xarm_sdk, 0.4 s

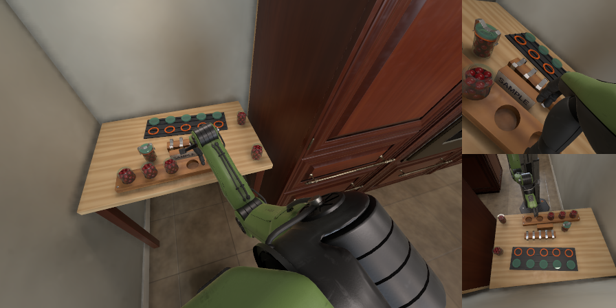R 586 -201 120, 0 0 -100, 99 -15 0, 85, tips 15 -4 125, 24 96 125, 7 96 125, -10 41 65. Base. Camera 113 -45 698, 52 -36 -77, -57 -82 0
arm.set_servo_cartesian([585.6, -200.6, 119.6, -179.7, 0.0, 81.4])
arm.set_gripper_position(752)
arm.move_thumb(14.9, -3.5, 124.6)
arm.move_index(24.3, 96.4, 125.4)
arm.move_middle(6.6, 96.5, 125.3)
arm.move_ring(-9.8, 40.7, 65.5)
base.move(0.0, 0.0, 0.0)

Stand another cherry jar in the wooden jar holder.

arm.set_servo_cartesian([585.7, -201.0, 120.5, -179.8, 0.0, 81.4])
arm.set_gripper_position(750)
arm.move_thumb(14.6, -3.1, 124.4)
arm.move_index(24.2, 96.6, 125.4)
arm.move_middle(6.6, 96.7, 125.3)
arm.move_ring(-9.8, 40.6, 65.2)
base.move(-42.1, 4.5, -12.5)
